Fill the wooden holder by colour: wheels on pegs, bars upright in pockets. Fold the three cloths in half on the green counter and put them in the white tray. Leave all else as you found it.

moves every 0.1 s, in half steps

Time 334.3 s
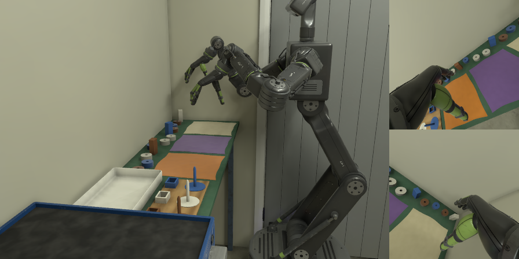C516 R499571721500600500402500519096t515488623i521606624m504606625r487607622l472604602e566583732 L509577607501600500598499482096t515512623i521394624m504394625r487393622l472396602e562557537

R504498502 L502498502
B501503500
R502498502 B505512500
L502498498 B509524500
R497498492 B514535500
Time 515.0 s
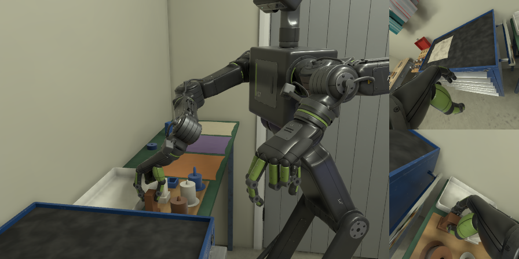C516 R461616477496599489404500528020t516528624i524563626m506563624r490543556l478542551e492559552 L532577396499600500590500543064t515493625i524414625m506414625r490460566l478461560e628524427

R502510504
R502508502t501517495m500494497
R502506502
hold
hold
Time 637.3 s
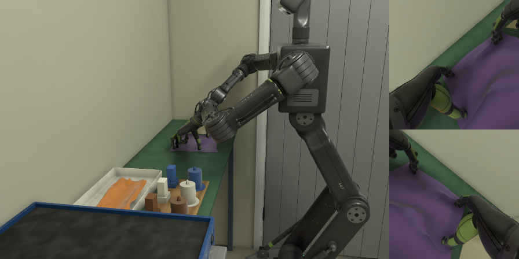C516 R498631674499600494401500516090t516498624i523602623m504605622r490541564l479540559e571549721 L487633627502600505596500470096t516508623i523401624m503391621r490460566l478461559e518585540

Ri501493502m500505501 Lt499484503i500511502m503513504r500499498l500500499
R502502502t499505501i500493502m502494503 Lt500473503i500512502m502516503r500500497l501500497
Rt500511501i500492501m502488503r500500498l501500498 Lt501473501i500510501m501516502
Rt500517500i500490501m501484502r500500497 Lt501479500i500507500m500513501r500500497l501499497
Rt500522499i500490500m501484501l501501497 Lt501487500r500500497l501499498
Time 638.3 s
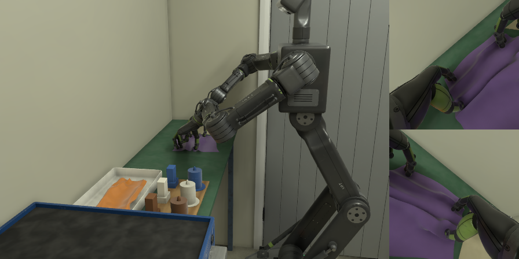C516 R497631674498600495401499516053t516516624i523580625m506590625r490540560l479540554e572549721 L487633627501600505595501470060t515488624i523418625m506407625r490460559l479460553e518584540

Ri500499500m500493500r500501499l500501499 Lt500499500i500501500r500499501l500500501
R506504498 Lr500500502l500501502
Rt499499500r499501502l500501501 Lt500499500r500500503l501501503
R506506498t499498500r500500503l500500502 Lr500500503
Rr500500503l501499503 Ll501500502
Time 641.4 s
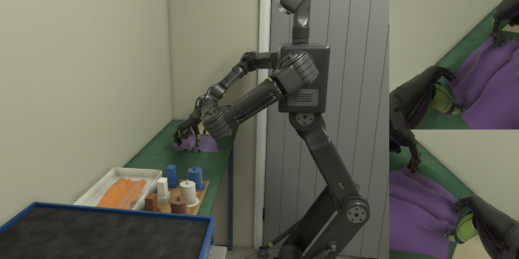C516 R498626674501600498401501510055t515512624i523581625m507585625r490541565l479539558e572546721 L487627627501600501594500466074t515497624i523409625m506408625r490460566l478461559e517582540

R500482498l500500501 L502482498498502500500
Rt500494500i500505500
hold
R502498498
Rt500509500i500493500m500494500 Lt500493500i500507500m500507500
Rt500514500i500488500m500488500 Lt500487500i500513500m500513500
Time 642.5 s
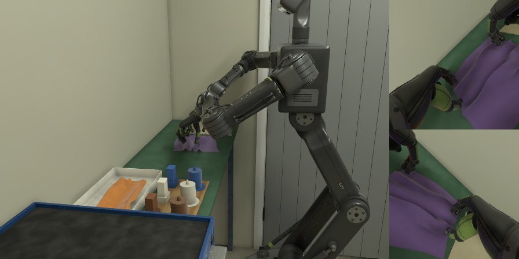C516 R498624674501600499400501509037t515521624i524573625m507573625r490540566l478539559e572545722 L490625627501600500594499465038t515481624i523428625m506427625r490460566l478460559e516581540

Rt500507500i500495500m500495500 L516500495t500492500i500504500m500504500
R504500498t500502500i500496500m500496500 L516500495t500498500i500503500m500504500
R504502498t500502500 L516500495502500502500t500497500
R504502498502500502500t500504499i499496499m500497499 L516500495i500502500
Rt500502500i499500500m500499500 L516500495t501489498i500505499m500505499r500500498l501500499
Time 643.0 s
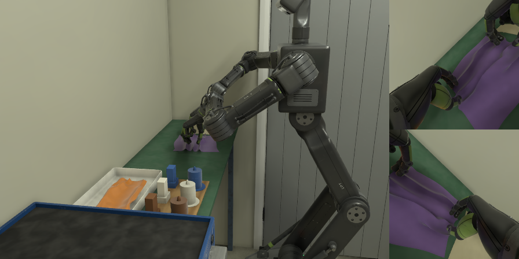C516 R499625674501600500400501508023t515527624i524565625m506566625r490540566l478539559e573545722 L494626626500600501594500465025t515474624i523434625m506434625r490460566l478460559e517583539

R502500498t500505499i499497499m500497499 L516500495t500497499i500501500m500501500r499500500l500501500
R502502498t500498501i500501501m500501501 L516502495t499500500i500499500m500499500
R502502498t500499500i501501500 L516502495500498500500t499504501m500498501r500500501l500500501
R502502498t500498501 L514504495e500500502
R502502498 L514504495
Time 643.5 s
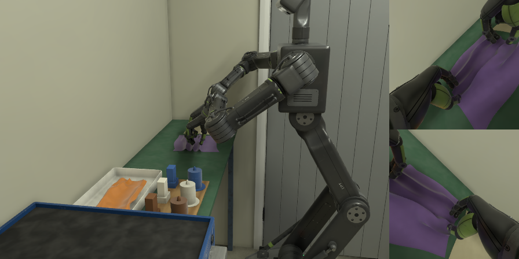C516 R499626675500600500400500508022t515528624i524565625m507566625r490540566l478539559e573546722 L498627626500600500594500466022t515471624i523434625m506434625r490460566l479461559e518584539

L512504495
R502500496 L510506497
R502500496 L506504498
L504504498
hold
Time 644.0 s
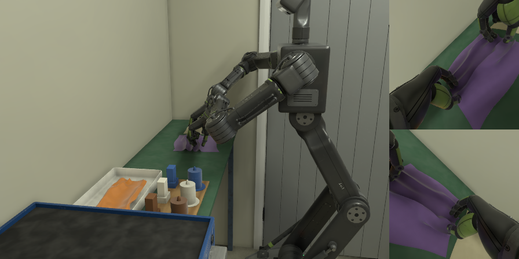C516 R499627674501600500400501509023t515528625i524566625m507566626r490540566l478539559e573546722 L499628625500600500594500466022t515472624i523434625m506434625r490460566l479461560e519585539

hold
hold
R502504498 L500504498
R502510498500500502500 L500510498
R502514498 L502512498500500502500
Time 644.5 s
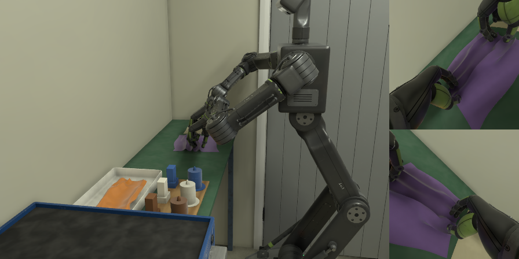C516 R499628675500600500400500508023t515528625i524566625m507566626r490540566l478539559e573547722 L499630625500600500594500466022t515472624i523434625m506434625r490460566l479461560e519585539

R502514498 L502512498
L502506498500498500500
hold
L500498498
Lm500499500
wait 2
Rt500506500i500496500m500494500 Lt500495500i500504500m500504500
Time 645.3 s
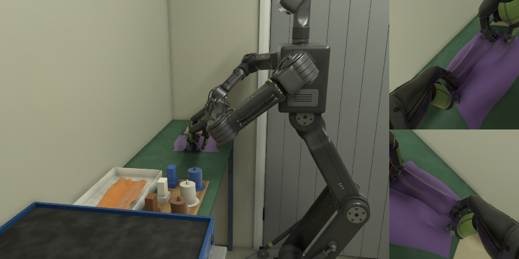C516 R499630675500600500400500508022t515528625i524566625m507566626r490540566l478539559e573548722 L499632625500600500594500467023t515472624i523434625m506435625r490460566l479461560e520586539

hold
Rt500506500i500496500m500494500 Li500504500m500505500
Rt500505500i500496500m500494500 Lt500496500i500504500m500505500
Rt500505500i500496500m500494500 Lt500496500i500504500m500505500
Rt500505500i500495500m500494500 Lt500496500i500504500m500505500
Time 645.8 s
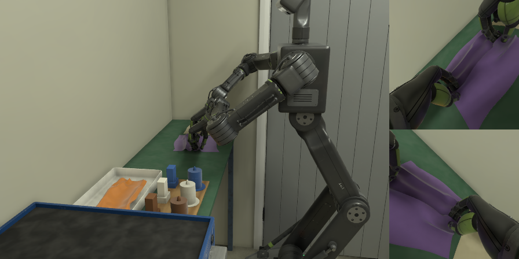C516 R499630675500600500400500508005t515537625i524559625m507556626r490540566l478539559e573548722 L499632625500600500594500467008t515465624i523441625m506442625r490460566l479461560e520586539

Rt500505499i500495500m500494499 Lt500496500i500504500m500505500
Rt500505499i500495500m500494499 Lt500496500i500504500m500505500
R500500498t500506500i499495500m500494500 L502500498t500496500i500505500m500505500
Rt500506500i499494500m500494500 L502502498t500495500i500505500m500505500
R502500496t500502499i499494499 Lt500495500i500505500m500505500
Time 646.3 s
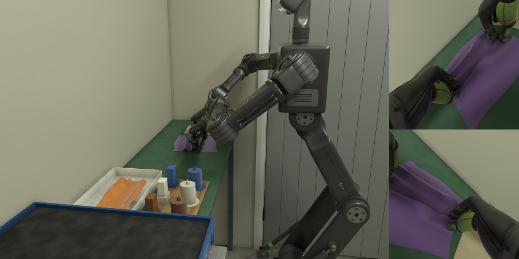C516 R499630675500600500400500508001t515537626i524554627m507551627r490540566l478539559e572548722 L499632625499600500594501467000t515461625i524446626m506448626r490460566l479461560e520586539

Ri500492498m499497498 L502502496t500493499i500506499m500505499
R502502498t501521493i498491496m498490494r500500499l500500499 Lt500497499i500507498m500505499
Rt503536485i496486493m497484490r500500497l501500497 L502502496t501489496i498506498m499506497
R502498498t505546476i493482490m497478486 Lt502474489i496512495m498513493r500500497l500500498
Rr500500497 Lt504461480i494517492m497519488
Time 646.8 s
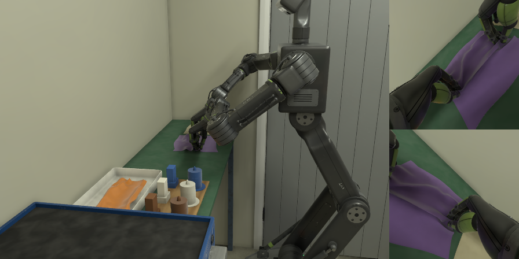C516 R499630674500600500400500508000t515537626i526550625m507551627r490540563l479539557e572549722 L499632625499600500594501467000t515461625i524449626m507450626r490460565l479461559e520586539

Ri492482491r500500497l501501498 Lt505458477i494519490m497520487r500500497l501500497
Rl501500498 Lr500500497
Rr500500497l500500498 Lr500500497l501499498
Ri494481490r500500497l500500498 Lr500500497l501500498
R502500500l500500498 Lr500500497l500500498
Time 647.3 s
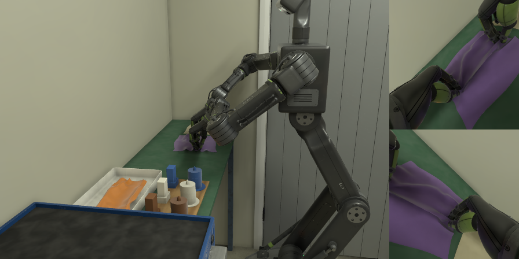C516 R499630674500600500400500508000t515537626i524551625m507550626r491540559l479540554e572549722 L499632625499600500594501467000t515459625i525450625m507450626r490460560l479460555e520586539

Rr500501498l500501498 Ll500500498
Ri494481491 Lr500499497l500500498
Rr499501499l500501499 Ll500499498
Rr499501499l500501499 Ll500499498
Ri495481490m497479487 Lr499499499
Rr500501499l500501499 L502502496l500499499
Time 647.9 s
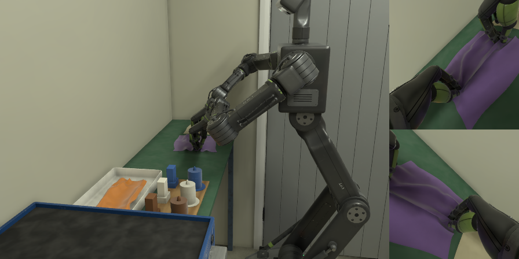C516 R499630674500600500400500508000t514536626i523551626m507550626r490541557l478541552e572549722 L499632625499600501594501467000t515459625i525450625m507450626r490459557l478459552e520586539

Rr500501499 Lr500499499
Rr500502499 Lr500499499l500499499
Lr500498499
hold
hold
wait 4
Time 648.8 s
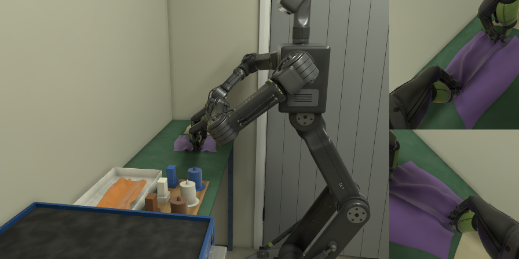C516 R499630674500600500400500508000t512536626i523549625m507551627r490543556l478542551e572549722 L499632626499600501594501467000t515459625i525450625m507450626r490457556l478458551e520587539

hold
hold
hold
hold
Rt509546476
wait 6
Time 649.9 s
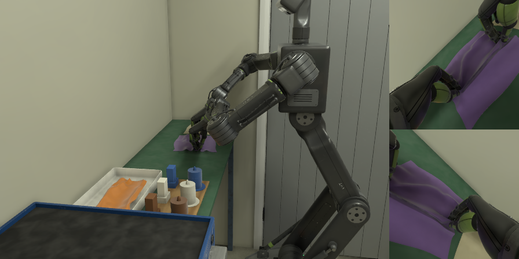C516 R499630674500600500400500508000t511537626i522547624m507551627r490543556l478542551e572549722 L499632626499600500594501467000t515459625i525450625m507450626r490457556l478458551e520587539

R500498498 L502500494
R502486498 L500490494
R502474496 L498478494
R502468496i496485492 L496468494498502500500
R504466496 L498468494
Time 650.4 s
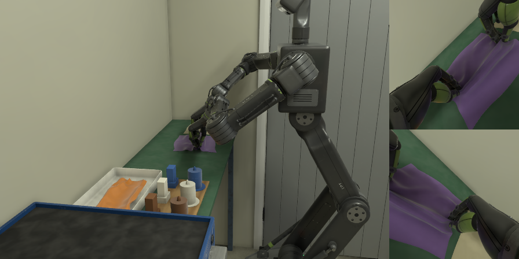C516 R500627674500600500400500509000t511537626i522547624m507551627r490543556l478542551e573547722 L499628625500600500594500466000t515459625i525450625m507450626r490457556l478458551e519585539

R506466494 L498468494
R504468494 L496470494
R504468494 L494470494
R506470494500498500500 L496472494
R506480496 L498480496
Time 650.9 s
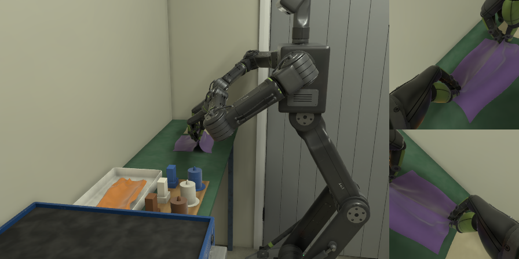C516 R501619673500600500400500508000t511537626i523547624m507551627r490543556l478542551e575544723 L498621624500600500594500466000t515459625i525450625m507450626r490457556l478458551e517582539

hold
R502498498
hold
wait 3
R502490496 L500492496
R502484496 L498484494
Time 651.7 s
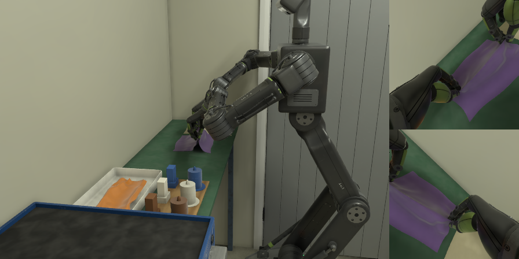C516 R501618673500600500400500508000t511537626i523547624m507551627r490543556l478542551e576544723 L497620624500600499594500466000t515459625i525450625m507450626r490457556l478458551e517582539

R502474494 L496474494
R503468492 L496470494e488480501
R503460492 L496462494
R503456490e498476500 L497456492
R505452488502498498500 L497454492
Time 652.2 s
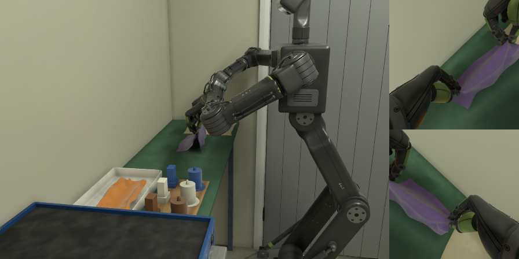C516 R501609671500600500400500508000t511537626i523547624m507551627r490543556l478542551e576540724 L496611623500600500594500466000t515459625i525450625m507450626r490457556l478458551e514577539

R505452488 L495452492
R503454488 L494454494
R503454490 L494454494
R505460490 L494458494
R505464490 L496464494
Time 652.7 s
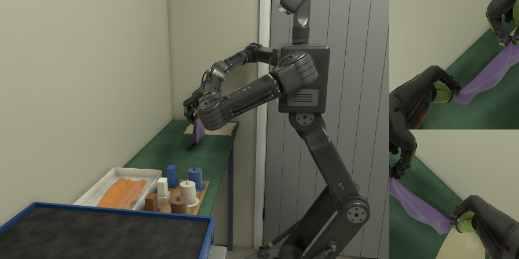C516 R502598669500600501400500507000t511537626i523547624m507551627r490543556l478542551e576535724 L494600622500600499594500466000t515459625i525450625m507450626r490457556l478458551e511572539

R503472492 L498474494
R500480494 L500482496
R502490496 L500488496
L500494498
hold
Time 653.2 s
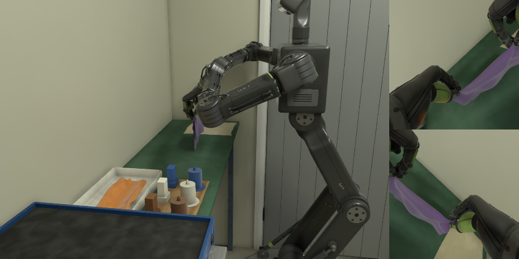C516 R502594668500600500400500507000t511537626i523547624m507551627r490543556l478542551e576534724 L493595621500600499594500466000t515459625i525450625m507450626r490457556l478458551e511570540

hold
hold
hold
hold
hold
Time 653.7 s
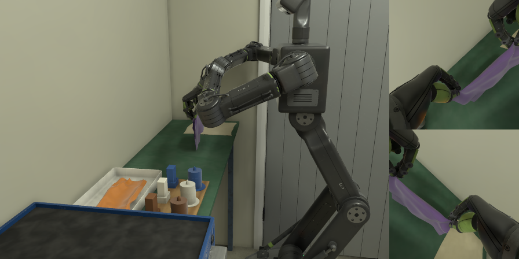C516 R502594668500600500400500507000t511537626i523547624m507551627r490543556l478542551e576534724 L493596622500600499594500466000t515459625i525450625m507450626r490457556l478458551e510570540

hold
hold
hold
hold
hold
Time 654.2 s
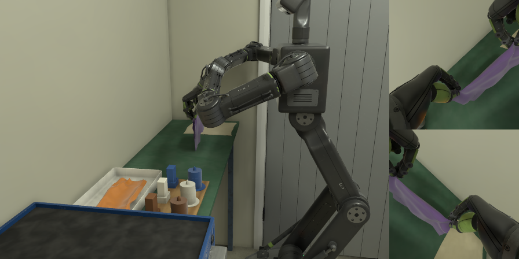C516 R502594668500600500400500507000t511537626i523547624m507551627r490543556l478542551e576534724 L493596622500600499594500466000t515459625i525450625m507450626r490457556l478458551e511570540

hold
hold
hold
hold
hold
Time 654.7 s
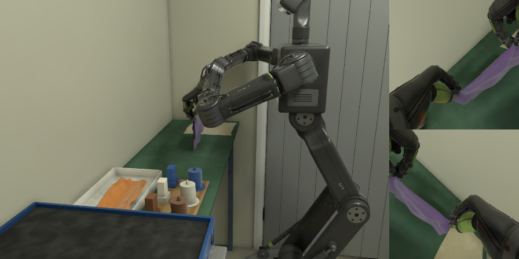C516 R502594668500600500400500507000t511537626i523547624m507551627r490543556l478542551e576534724 L493596622500600499594500466000t515459625i525450625m507450626r490457556l478458551e511570540

hold
hold
hold
hold
hold
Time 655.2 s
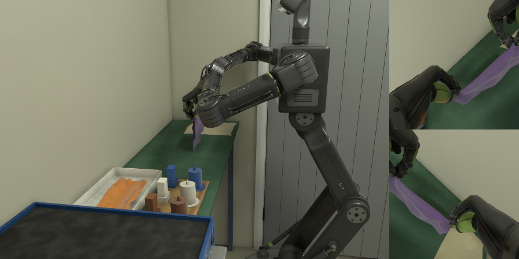C516 R502594668500600500400500507000t511537626i523547624m507551627r490543556l478542551e576534724 L493596622500600499594500466000t515459625i525450625m507450626r490457556l478458551e511570540

hold
hold
hold
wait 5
R500500498 L500500498
R498502498 L500502498
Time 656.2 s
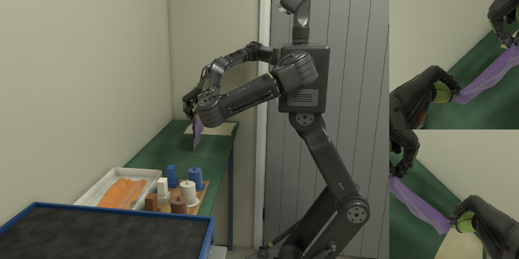C516 R502594668500600500400500507000t511537626i523547624m507551627r490543556l478542551e576534724 L493596622500600499594500466000t515459625i525450625m507450626r490457556l478458551e511570540

R494506500 L498506498
R492510501500498498500 L494508498500500498500
R488512501 L492510499
R484512501498500498500 L490510501500500498500
R482510501 L488510501500500498500
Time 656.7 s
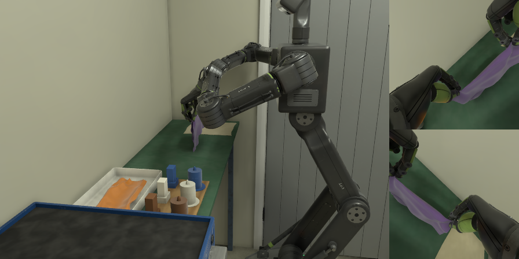C516 R499597669502600500400502506000t511537626i523547624m507551627r490543556l478542551e574535723 L491598622501600499594498466000t515459625i525450625m507450626r490457556l478458551e511571539

R482508501500500498500 L486508501500500498500
R482508501 L486506501500500498500
R482508503500500498500 L486504501500500498500
R482508501 L486504501500500498500
R484510501e483496493 L488506501
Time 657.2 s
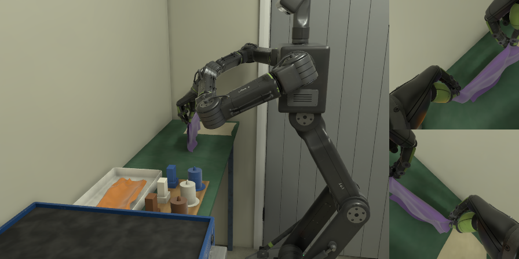C516 R494600670504600500400504506000t511537626i523547624m507551627r490543556l478542551e570536721 L487601623504600499594496466000t515458625i525450625m507450626r490457556l478458551e511572540

R492514499500500498500 L498508498500500498500
R502514496 L508508495
R512514495500500498500 L517506493500500498500
R519508493 L518504495498500498500
R520504496500500498500 L516502495
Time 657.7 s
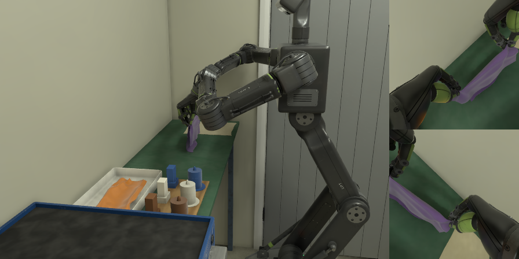C516 R494604669506600500400506506000t511537626i523547624m507551627r490543556l478542551e569536721 L489603622505600498594494466000t515458625i525450625m507450626r490457556l478458551e512573540

R516504495 L514500495e498496498
R512502495 L510500495500500498500
R510500495 L506498496
L504498496
hold
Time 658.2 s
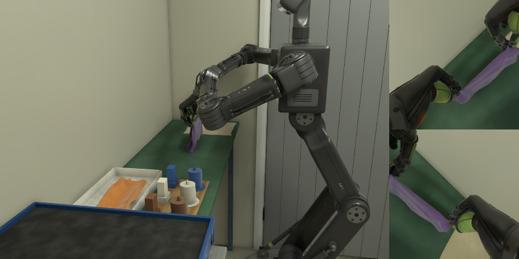C516 R497605669506600500400506506000t511537626i523547624m507551627r490543556l478542551e570537721 L491603622507600498594493466000t515458625i525450625m507450626r490457556l478458551e512573539

L502498498
hold
hold
hold
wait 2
R502502498500500498500 L500502498
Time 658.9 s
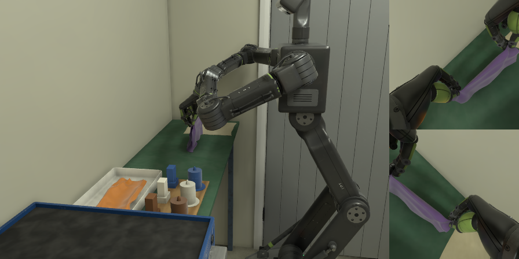C516 R497605669506600500400506506000t511537626i523547624m507551627r490543556l478542551e570537721 L491603622507600498594493466000t515458625i525450625m507450626r490457556l478458551e512573539

R500506498 L496504498
R498510498498500498500 L492508499498500498500
R496512498498500498500 L488512501498500496500
R492514499500500496500 L484514503
R490514499500500496500 L480514502500500496500
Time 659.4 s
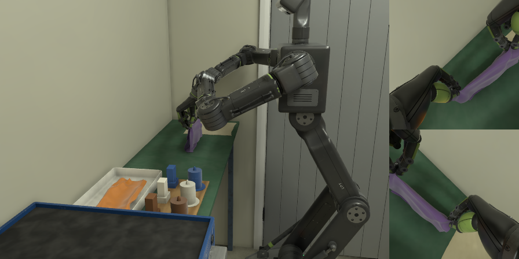C516 R496608669509600499401509506000t511537626i523547624m507551627r490543556l478542551e569538720 L488607623509600497594491466000t515458625i525450625m507450626r490457556l478458551e512573540

R486514501500500496500 L480514502498500496500
R484514501500500496500 L480514502498500496500
R484512501500500496500 L478514502498500496500
R484510501500500496500 L478512502500500496500
R482510501500500496500 L478512504500500496500
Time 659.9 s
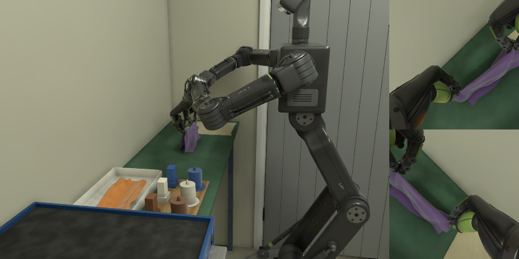C516 R491613670514599499401514506000t511537626i523547624m507552627r490543556l478542551e564539718 L481611624513599496593486467000t515458625i525450625m507450626r490457556l478458551e512573542

R482510501500500496500 L478512504498500496500
R482510503498500496500 L478512502498500496500
R482510503498500496500 L480514502
R484512501500500496500 L480516502498500498500
R484512501500500496500 L480516502498500496500
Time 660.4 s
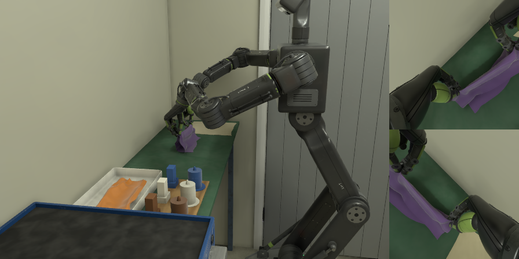C516 R486616671518598498402518506000t511537626i523547624m507552627r490543556l478542551e560541715 L475616625517598494593482467000t515458625i525450625m507450626r490457556l478458551e512573545

R484512501500500496500 L482516503498500496500
R484512501500500496500e477500484 L482518503498500496500
R486514501500500496500 L484520503500500496500
R486514501500500496500 L484520501500500496500
R488516499500500494500 L484520501498500496500
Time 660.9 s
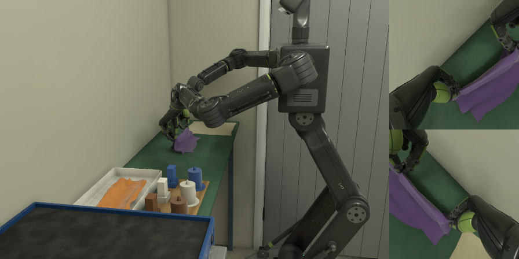C516 R482621672522597498403523506000t511537626i523547624m507552627r490543556l478542551e555542712 L470622626521597493592477467000t515458625i525450625m507450626r490457556l478458551e512573549

R488516499 L484518501498500496500
R488516501500500496500 L484520503498500496500
R488516501500500496500 L486522503
R490514499498500496500 L488518503500500498500
R492512499 L490516499500500498500
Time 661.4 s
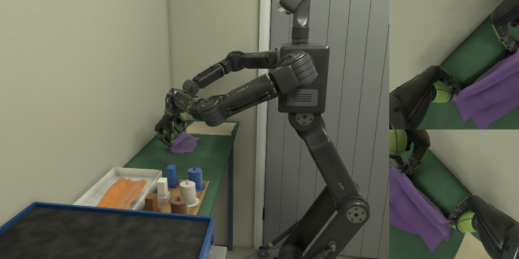C516 R478626672527596497404527506000t511537626i523547624m507552627r490543556l478542551e551544709 L466627627525596491591474468000t515458625i525450625m507450626r490457556l478458551e513573554

R494508500500500498500 L494510500500500498500
R496504500 L496508498498500498500
hold
hold
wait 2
R500498498
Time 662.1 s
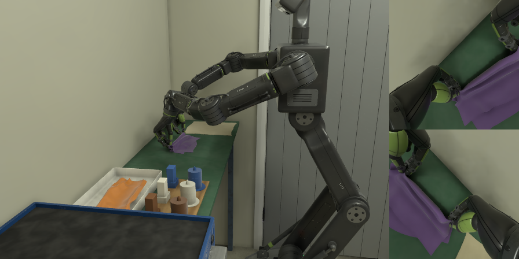C516 R477627672527596498404527506000t511537626i523547624m507552627r490543556l478542551e550545707 L465629627526596490590472468000t515458625i525450625m507450626r490457556l478458551e513573556

R496498498500498500500
R492498499500496500500 L502498498502498500500
R488496499500494500500
R484496501500494500500 L504498496500496502500
R482496501500494502500 L504496496500496502500
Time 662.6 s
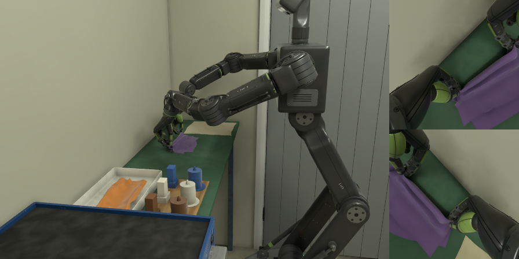C516 R474627673528596499404528502000t511537626i523547624m507552627r490543556l478542551e548546706 L465629627526596491591473469000t515458625i525450625m507450626r490457556l478458551e513573556

R480496500500492502500 L502496496500496502500
R480496500502492502500 L502496498502496502500
R480496500502492502500 L502498498502496502500
R480498500500494502500 L502498496500496502500
R480498500500494502500 L504498496500496502500
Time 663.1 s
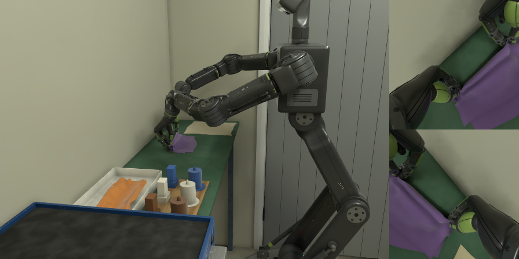C516 R469626674526596501404526496000t511537626i523547624m507552627r490543556l478542551e546547703 L465629627524597493593475472000t515458625i525450625m506450626r490457556l478458551e514574555

R482498501500492502500
R484498501500492502500 L502498496500496500500
R486500499500494502500
R490500499500496502500 L502496498502498500500
R494498500
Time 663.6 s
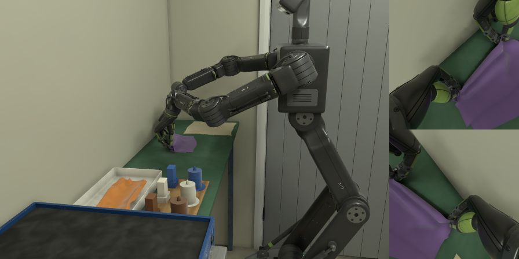C516 R464627674525597502404525490000t511537626i523547624m507552627r490543556l478542551e543549700 L465629627524597494594475475000t515458625i525450625m506450626r490457556l478458551e514574555

hold
hold
hold
R502496498502500504500t508539480i497489494m497481488r500500501l500500501 L500498498500498504500t504467481i495514493m498516489r500500501l500500501
R500494498502498506500t506515493i500506500m499500495r500498503 L498496498502496506500t502490494i499497499m500498496r500501502l500500503
